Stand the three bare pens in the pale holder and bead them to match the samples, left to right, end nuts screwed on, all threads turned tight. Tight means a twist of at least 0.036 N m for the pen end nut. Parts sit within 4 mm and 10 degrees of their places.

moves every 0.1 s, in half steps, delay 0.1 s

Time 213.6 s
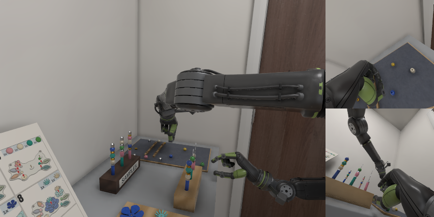C513 R549586410406526520479405523015t515526625i515568625m507543574r490540566l478539560e675588390 L511582456499600500479500402001t518466606i519443608m507456564r490459557l478459552e519514362

L515462445499540498500
L515462445499538498500
L516464444500538497500
L516464444499538498500
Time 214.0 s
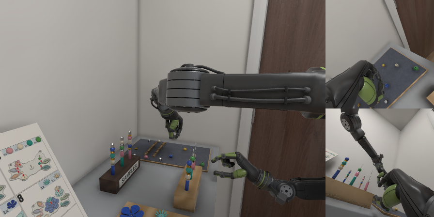C513 R549586410406526520479405523015t515526625i515568625m507543574r490540566l478539560e675588390 L514574444499600500453499412002t518466606i519443608m507455564r490459557l478459552e514513352

L516466444499538498500
L516466444500540500500
L515468442500540500500
L517468441499538498500e493486473
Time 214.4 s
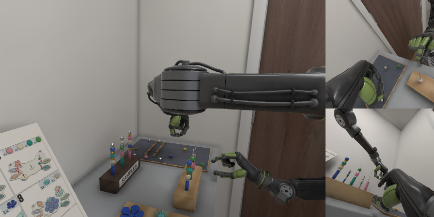C513 R549586410406526520479405523015t515526625i515568625m507543574r490540566l478539560e675588391 L517567432499600500430500429002t518466606i519443608m507455564r490459557l478459552e511511344

L517468441499538498500
L517470441499538498500
L517472441499538498500
L515476439499538498500
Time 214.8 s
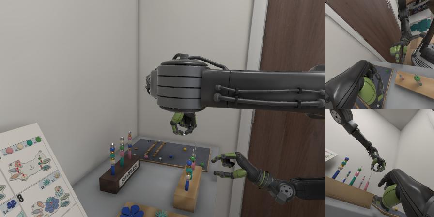C513 R549586410406526520479405523015t515526625i515568625m507543574r490540566l478539560e675588391 L519562420499600501414500449002t518466606i519443608m507455564r490459557l478459552e509509337

L515480439499538498500
L517488438497538500500
L518496440497536500500e500496473
L515500449499530498500e498498477
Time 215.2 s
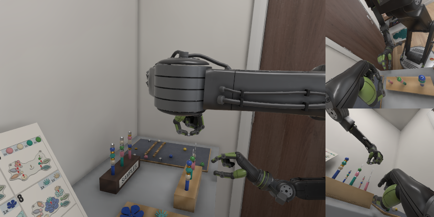C513 R549586410406526520479405523015t515526625i515568625m507543574r490540566l478539560e675588391 L522557405499600500402500478002t518466606i519443608m507455564r490459557l478459552e508509331

L510498463500522500500e500498483
L506498481
hold
L503498500499500498500
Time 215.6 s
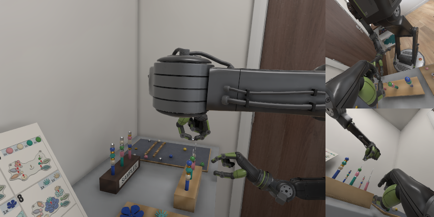C513 R549586410406526520479405523015t515526625i515568625m507543574r490540566l478539560e675588391 L524558397499600500400499495002t518466606i519443608m507455564r490459557l478459552e508508327

hold
hold
hold
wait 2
L508516497
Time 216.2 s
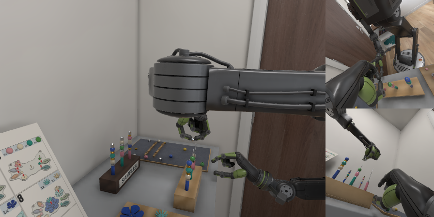C513 R549586410406526520479405523015t515526625i515568625m507543574r490540566l478539560e675588391 L524558397500600500400500495002t518466606i519443608m507455564r490459557l478459552e508508327

L511532495
L509530496
L504518499
L502510499
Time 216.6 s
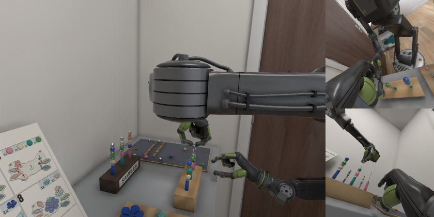C513 R549586410406526520479405523015t515526625i515568625m507543574r490540566l478539560e675588391 L525563396500600500400500495002t518466606i519443608m507455564r490459557l478459552e508510327

L502508499
hold
hold
hold
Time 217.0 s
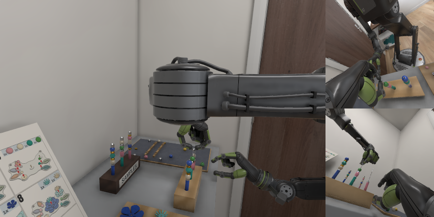C513 R549586410406526520479405523015t515526625i515568625m507543574r490540566l478539560e675588391 L525565396500600500400500495002t518466606i519443608m507455564r490459557l478459552e508511327

L504504499
L504510499
L502508499
L502504499
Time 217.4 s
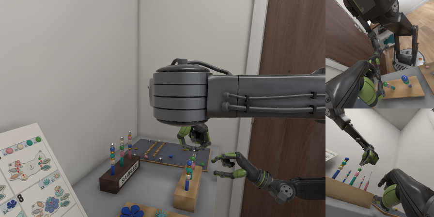C513 R549586410406526520479405523015t515526625i515568625m507543574r490540566l478539560e675588391 L525567396500600500400500495002t518466606i519443608m507455564r490459557l478459552e508512327

hold
hold
hold
Lt500498499i500502500
L503496500t500500499i500501500
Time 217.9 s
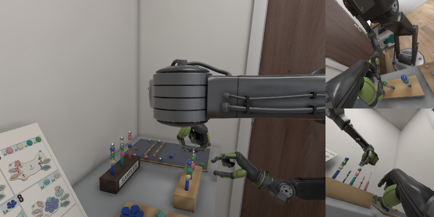C513 R549586410406526520479405523015t515526625i515568625m507543574r490540566l478539560e675588391 L525567396500600500400500495002t518466606i519443608m507455564r490459557l478459552e508512327

Lt500502500i500498500
Lt500505501i500495499
Lt500507501i499491499m500501503r500500502l500500502
Lt500504500i499493500m500501506r500501504
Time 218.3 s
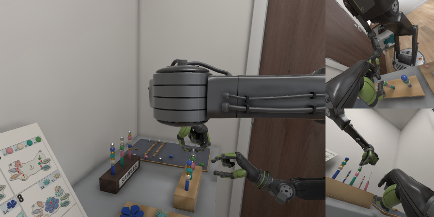C513 R549586410406526520479405523015t515526625i515568625m507543574r490540566l478539560e675588391 L525567396500600500400500495004t518468606i519442608m507455564r490459557l478459552e508512327

Lm500501507l500502505
Lt500499500m500500506l500501503
Lm500500504r500500502l500500503
Lr500500502l501500502
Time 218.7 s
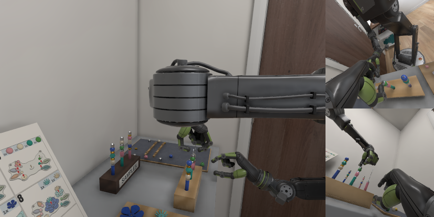C513 R549586410406526520479405523015t515526625i515568625m507543574r490540566l478539560e675588391 L525567396500600500400500495011t518472606i518435608m507457571r490460561l478461556e508512327

L502492499m500500502r500500502
L502486499r500500502l501500502
L504468499r500500502
L504444499r500500502l500500501
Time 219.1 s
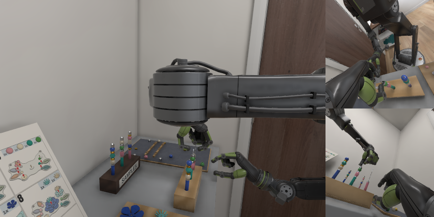C513 R549586410406526520479405523015t515526625i515568625m507543574r490540566l478539560e675588391 L525566396500600500400500495011t518471607i518435608m507457574r490460564l479461558e508511327

L502438499
L503458500r500500501e501480502
L503478500
hold
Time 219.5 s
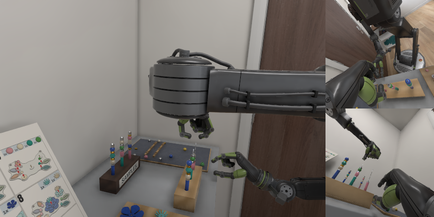C513 R549586410406526520479405523015t515526625i515568625m507543574r490540566l478539560e675588391 L525556396500600500400500495011t518471607i518435608m507457574r490460566l478461559e508508326

hold
hold
Lt500501501i499499502
Lt501507509i498491511
Lt502518517i497476517
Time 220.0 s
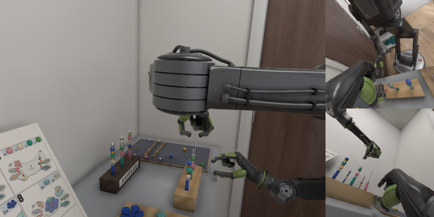C513 R549586410406526520479405523015t515526625i515568625m507543574r490540566l478539560e674588391 L525555396500600500400500495012t518472607i517434609m507457574r490460566l478461559e508507326

Lt500530516i498468513
Lt499530508i500474505
Lt498522501
Lt497511498i500493498
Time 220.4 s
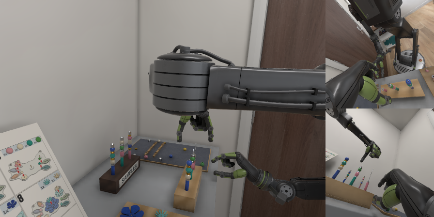C513 R549586410406526520479405523015t515526625i515568625m507543574r490540566l478539560e674588391 L525555396500600500400500495061t518504625i515399625m507457574r490460566l478461559e508507326

Lt497506499i500496499
hold
hold
hold
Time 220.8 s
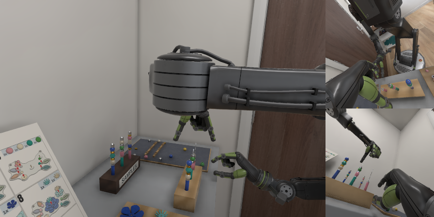C513 R549586410406526520479405523015t515526625i515568625m507543574r490540566l478539560e674588391 L525555396500600500400500495071t515512623i515394624m507457574r490460566l478461559e508507326

R503498498 B500502498
R506498495500498500500 B501503495
R507498493500496500500 B502504493
R505498494500496500500 B502506492
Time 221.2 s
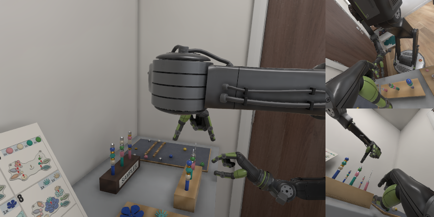C513 R550586410406526520478405523015t515526625i515568625m507543574r490540566l478539560e675588390 L525555397500600500400500496072t515512623i515394624m507457574r490460566l478461559e507507327

R507496493500496500500 B502508490
R509496489500496500500 B503509488
R511498487500494500500 B504510487
R512498489501494502500 B504511486
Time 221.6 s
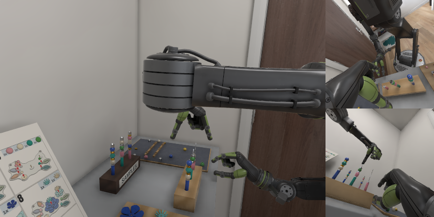C513 R549586410406526520478405523015t515526625i515568625m507543574r490540566l478539560e674588389 L523555400500600500400500499072t515512623i515394624m507457574r490460566l478461559e504507330

R512498489501494502500 B504511484
R512498486500492500500 B504512482
R515498487500492500500 B505514481
R515498484500492500500 B505515481
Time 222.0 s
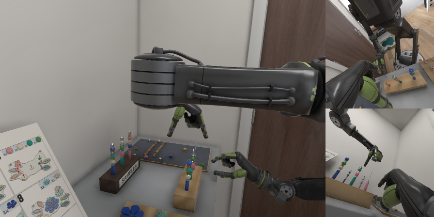C513 R549586410406526520478405522015t515526625i515568625m507543574r490540566l478539560e674587388 L521555405500600500400500504072t515512623i515394624m507457574r490460566l478461559e498507336

R514498482500492500500 B505515480
R514496482498492501500 B505515479
R515496484498492501500 B505515479
R515498484501492502500 B506515479
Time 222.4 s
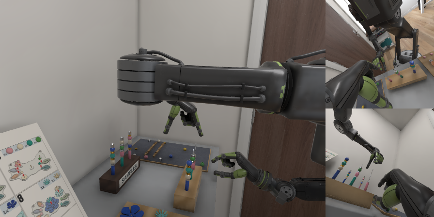C513 R549586410406526520479405523015t515526625i515568625m507543574r490540566l478539560e674587386 L518555410500600500401500510072t515512623i515394624m507457574r490460566l478461559e491507343

R515498484501490502500 B506515478
R514498482500490500500 B505515478
R514498482500492500500 B505515479
R514498482500492500500 B505515480
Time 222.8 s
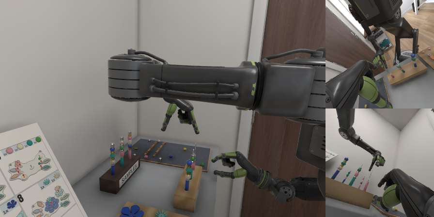C513 R550586411406526520479405523015t515526625i515568625m507543574r490540566l478539560e674586385 L516555417500600500401500517072t515512623i515394624m507457574r490460566l478461559e484507351

R513498483500492500500 B505515481
R514498485500492500500 B505514481
R512496486501492502500 B505513482
R513498488501494502500 B504512484
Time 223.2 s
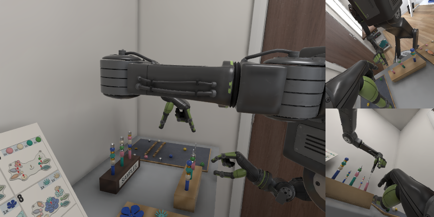C513 R549586410406526520478405523015t515526625i515568625m507543574r490540566l478539560e673585383 L514555421500600500402500522072t515512623i515394624m507457574r490460566l478461559e478507359

R513498488500494500500 B504510485
R511498487500494500500 B503509486
R510498490500496500500 B503509488
R507498490500496500500 B502508490
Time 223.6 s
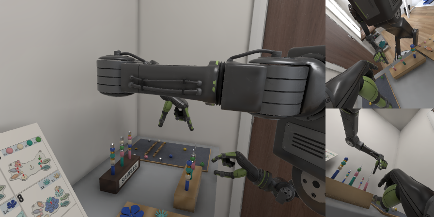C513 R550586411406526520479405523015t515526625i515568625m507543574r490540566l478539560e673584382 L513555426500600500404500527072t515512623i515394624m507457574r490460566l478461559e474507365

R504498492 L500498497 B502506492
R506496495501498502500 B502504494
R506498495 B501503496
R505498496500498500500
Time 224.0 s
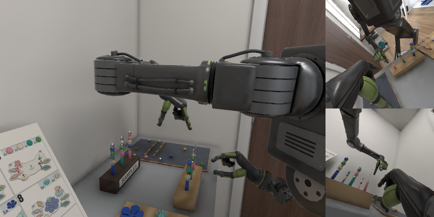C513 R549586411406526521479405522015t515526625i515568625m507543574r490540566l478539560e672583381 L512555428500600500404500529072t515512623i515394624m507457574r490460566l478461559e472507369

R503498498
hold
hold
hold
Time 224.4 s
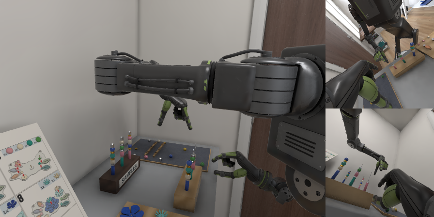C513 R550586411406526520479405522015t515526625i515568625m507543574r490540566l478539560e672583382 L512555429500600500404500529072t515512623i515394624m507457574r490460566l478461559e472507369

L498502511500488500500t500490502i500510502
L496504525500476500500t500488502i500512502
L495506534500470500500t500485501i500513501
L494508539501466502500t500490500i500511500
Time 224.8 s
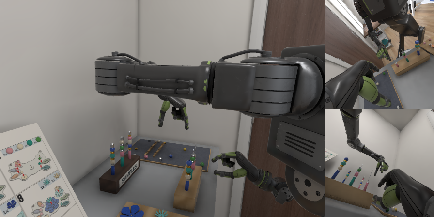C513 R550586411406526520479405522015t515526625i515568625m507543574r490540566l478539560e672583382 L511556433500600499402501518057t515502625i515405626m507457574r490460566l478461559e472507369

L494510539501464502500t500491500i500511500
L494510539501464502500t500490500i500511500
L493510537501464502500t500490500i500511500
L493510537502464499500t500491500i500511500
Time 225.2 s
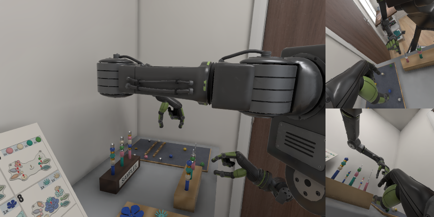C513 R550586411406526520479405522015t515526625i515568625m507543574r490540566l478539560e672583382 L509558442500600499400500491037t515490625i515419626m507457574r490460566l478461559e472509371

L492512540502464499500t500491500i500512500e501498504
L494512539501464502500t500492500i500506500
L493510537501464502500t500490500i500506500
L494512536501466502500t500498499i500505499m500500499
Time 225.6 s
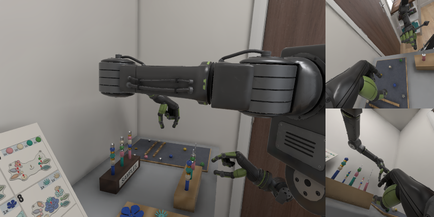C513 R550586411406526520479405522015t515526625i515568625m507543574r490540566l478539560e672583382 L507561451500600500407500464021t515479625i515430626m507457574r490460566l478461559e473509372

L494514536501466502500t501494498i501510498m500500497r500500497l501500498
L493516537501464502500t500497499i500503499m499500500r500500501l501500500
L493516537501464502500t500493499i500504499m500500499r500500499l500500499
L494516536501464502500t500499501i499496501m500500502r500500502l500500501
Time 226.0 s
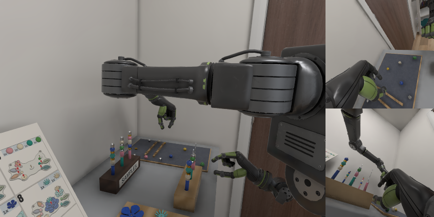C513 R550586411406526520479405522015t515526625i515568625m507543574r490540566l478539560e672583382 L504565459500600499420500440011t515473624i516437624m506457573r490460565l479461559e474510374

L494516536503464500500t500500501i499500500m500500501r500500501e505498511
L493518535503464500500t500502501i499496501e506494515
L493516535501464502500
L493518535501464502500
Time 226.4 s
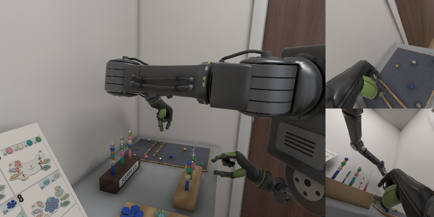C513 R550586411406526520479405522015t515526625i515568625m507543574r490540566l478539560e672583382 L502570468500600500439500421012t515473624i515435625m506457574r490460566l479461559e475509377

L494518536501464502500i500499500
L494520536500464500500
L493520535500464500500
L493520532501464502500
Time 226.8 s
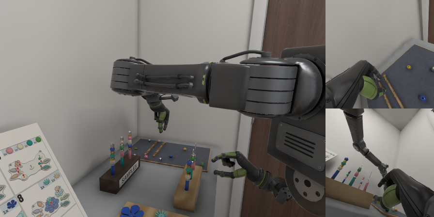C513 R550586411406526520479405522015t515526625i515568625m507543574r490540566l478539560e672583381 L500574476501600499463500407013t515473625i515434625m506457574r490460566l479461559e478509382

L495520534501464502500
L493520535501464502500
L493522535501464502500e526494536
L495522534501464502500
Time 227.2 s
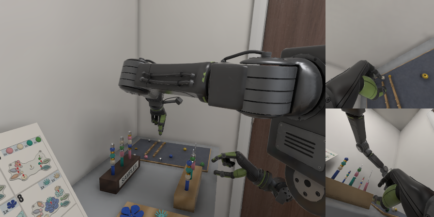C513 R550586411406526520479405522015t515526625i515568625m507543574r490540566l478539560e672583381 L498580484500600499489500401013t515473625i515434625m506457574r490460566l479461559e483509388

L495520534501464502500
L493522532501464502500
L494516526501470502500
L497510517501480502500
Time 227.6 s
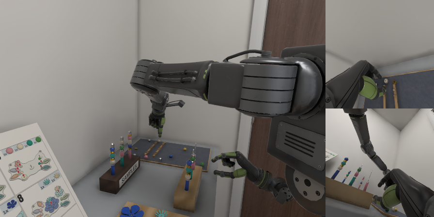C513 R550586411406526520479405522015t515526625i515568625m507543574r490540566l478539560e672583381 L497585491500600500516500401013t515473625i515433625m506457574r490460566l479461559e490510396

L500504507500490500500
hold
hold
L502496499501500502500
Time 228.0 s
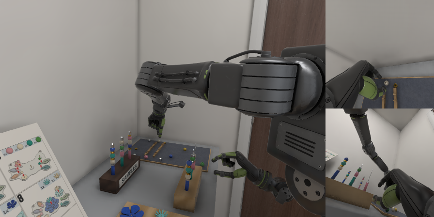C513 R550586411406526520479405522015t515526625i515568625m507543574r490540566l478539560e672583381 L496586493500600499522499403013t515473625i515434625m506457574r490460566l479461559e493511399

hold
hold
hold
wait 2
L504514502
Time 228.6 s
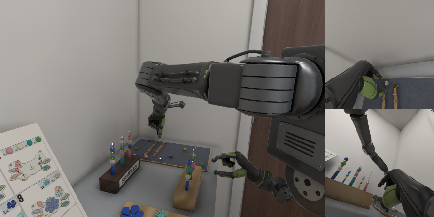C513 R550586411406526520479405522015t515526625i515568625m507543574r490540566l478539560e672583381 L496586493500600500522500403013t515473625i515434625m506457574r490460566l479461559e493511399

L502530506
L504534505
L503528500
L503520498
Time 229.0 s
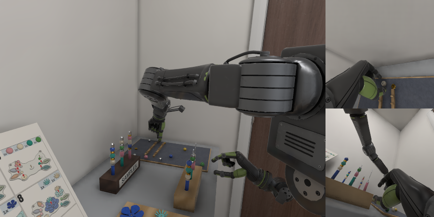C513 R550586411406526520479405522015t515526625i515568625m507543574r490540566l478539560e672583381 L496592494500600500522500403013t515473625i515434625m506457574r490460566l479461559e495515400

L503510498
L500504497
hold
hold
hold
